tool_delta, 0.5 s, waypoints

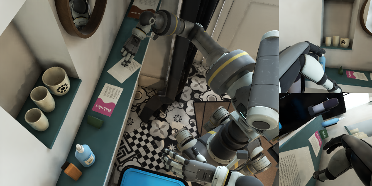R -62 882 672, -52 83 -18, -15 -30 -94, 55, tips 12 5 104, 20 73 105, 5 72 105, -8 34 55, -18 33 50. L 120 695 197, -39 58 72, 91 38 19, 81, tips 13 10 103, 18 -89 104, 3 -89 105, -11 -90 102, -24 -88 86. Camera 954, 0 87 49, 100 0 0

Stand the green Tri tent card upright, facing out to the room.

R482695547450502526496t500502500i500497500m500499500l500500500 L500500500500500500500
